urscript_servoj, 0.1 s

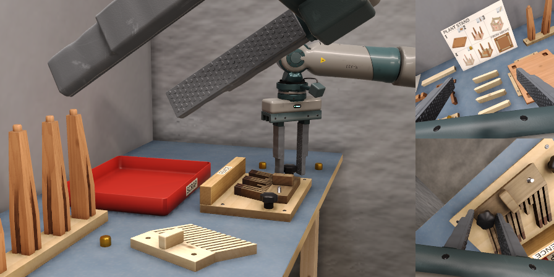R joints 94 45 -88 78 -89 95 -111, 696 -367 55, 0 0 -100, 59 80 0, 44. L joints 8 87 50 137 -98 101 35, 436 507 351, 81 20 -55, 8 -97 -24, 128. Torso joints 566. Base. Camera 185 825 397, 51 -83 -20, -85 -52 0
servoj([1.6338, 0.7927, -1.5282, 1.3668, -1.5504, 1.6641, -1.9302]) # right
rq_move(167) # right
servoj([0.1453, 1.5236, 0.8662, 2.3904, -1.7152, 1.7606, 0.6066]) # left
rq_move(0) # left
set_torso([0.566])
set_base([0.000, 0.000, 0.0000])

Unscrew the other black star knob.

servoj([1.6594, 0.7898, -1.5618, 1.3608, -1.5280, 1.6563, -1.2658]) # right
servoj([0.1471, 1.5339, 0.8672, 2.3825, -1.7087, 1.7578, 0.6069]) # left
set_torso([0.562])
set_base([0.000, 0.000, -0.0004])
